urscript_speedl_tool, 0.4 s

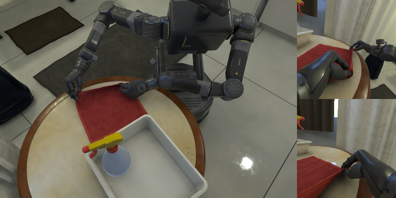R -345 878 622, 12 67 -73, -66 -49 -56, 0, tips 15 38 125, 25 48 125, 8 50 127, -10 43 56, -22 42 51. L -126 878 688, -71 54 45, 64 24 73, 0, tips 14 -38 126, 23 -48 125, 7 -50 126, -10 -43 56, -22 -42 51. Camera 1581, 0 82 57, 100 0 0

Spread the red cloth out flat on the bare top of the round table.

speedl(in_tool([-0.008, -0.003, 0.000, 0.00, 0.00, 0.00]), a=5) # right
rq_move(255) # right
set_thumb([-0.001, -0.005, 0.003]) # right
set_index([0.000, 0.002, 0.002]) # right
set_middle([0.001, 0.003, 0.001]) # right
set_ring([0.000, 0.000, 0.000]) # right
set_little([0.000, 0.000, 0.000]) # right
speedl(in_tool([0.001, 0.002, 0.008, 0.00, 0.00, 0.00]), a=5) # left
rq_move(255) # left
set_thumb([0.000, 0.004, 0.002]) # left
set_index([0.002, -0.003, 0.002]) # left
set_middle([0.000, -0.003, 0.002]) # left
set_ring([0.000, 0.000, 0.000]) # left
set_little([0.000, 0.000, 0.000]) # left
